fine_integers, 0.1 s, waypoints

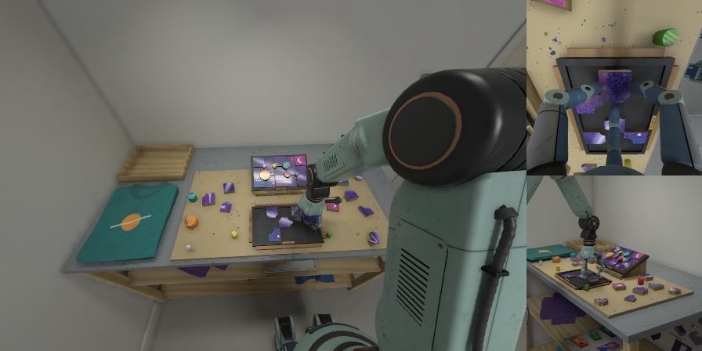R 387 15 51, 0 0 -100, -86 51 0, 44, tips 0 -31 147, 28 17 147, -22 13 146. Base. Camera 52 205 678, 68 -4 -74, -6 -100 0
38688,1475,5131,15583,-27234,9,4366,0,-3094,14650,2781,1722,14661,-2238,1290,14568,0,0,0

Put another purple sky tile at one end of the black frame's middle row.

38735,1290,3502,15556,-27252,7,2912,0,-2746,14574,2581,1222,14561,-2204,1279,14557,3,5,0
